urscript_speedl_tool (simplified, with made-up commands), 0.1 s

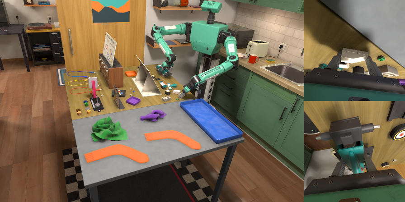R 192 891 2150, -22 84 49, -92 -1 -40, 49. L 327 935 1700, -43 85 30, -59 -1 -81, 68. Base. Camera 954, 3 51 86, 100 -6 0

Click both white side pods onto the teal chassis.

right: speedl(in_tool([-0.006, 0.003, -0.023, -0.01, -0.05, -0.01]), a=5)
right: rq_move(165)
left: speedl(in_tool([-0.002, 0.003, 0.006, 0.00, 0.00, 0.00]), a=5)
left: rq_move(120)
set_base([0.000, 0.000, 0.00])
